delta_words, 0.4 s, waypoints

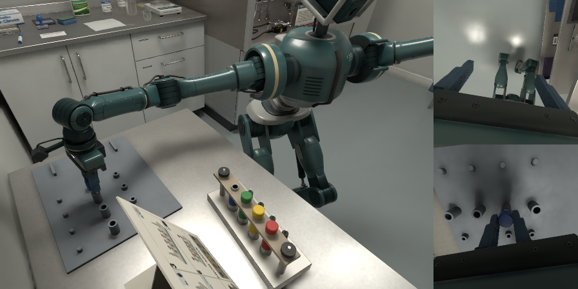R -310 529 473, -5 100 -5, -72 0 69, 24. L 642 316 662, 0 100 0, -94 0 -35, 110. Base. Camera 606, 2 63 77, 100 -3 0

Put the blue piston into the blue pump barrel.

R right 6 up 61 near 3 ccw 1 close 24 B500500500
